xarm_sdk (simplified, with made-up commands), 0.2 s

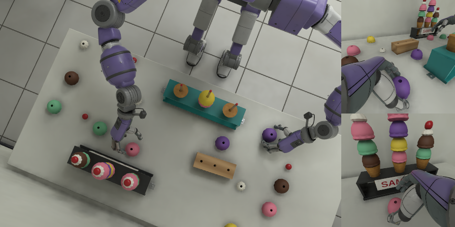R 683 -158 818, 29 49 -82, 87 -50 0, 66, tips 15 6 124, 23 87 125, 7 88 125, -10 40 66. L 441 344 760, -15 -56 -82, -96 26 0, 66, tips 15 -6 124, 24 -87 125, 6 -88 125, -10 -40 67. Base. Camera 695 16 2256, -12 -5 -99, -37 93 0
right.set_servo_cartesian([682.9, -158.0, 818.0, 179.7, -34.9, 60.3])
right.set_gripper_position(584)
right.move_thumb(14.7, 6.5, 124.4)
right.move_index(23.4, 87.4, 125.2)
right.move_middle(6.6, 87.6, 124.8)
right.move_ring(-9.7, 40.0, 65.6)
left.set_servo_cartesian([441.3, 344.0, 759.7, 179.8, -35.2, -105.1])
left.set_gripper_position(585)
left.move_thumb(15.3, -6.4, 124.3)
left.move_index(23.9, -87.2, 125.2)
left.move_middle(6.0, -87.8, 125.1)
left.move_ring(-10.0, -40.1, 66.5)
base.move(0.0, 0.0, 0.0)

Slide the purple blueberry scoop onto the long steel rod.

right.set_servo_cartesian([683.0, -157.9, 817.9, 179.7, -34.9, 60.3])
right.set_gripper_position(586)
right.move_thumb(14.7, 6.2, 124.4)
right.move_index(23.4, 87.5, 125.2)
right.move_ring(-9.7, 40.0, 65.7)
left.set_servo_cartesian([441.2, 344.0, 759.6, 179.7, -35.2, -105.0])
left.set_gripper_position(501)
left.move_thumb(15.3, -11.4, 124.3)
left.move_index(23.9, -81.2, 125.2)
left.move_middle(6.0, -82.8, 125.1)
left.move_ring(-10.0, -39.4, 66.0)
base.move(0.1, 0.1, 0.0)
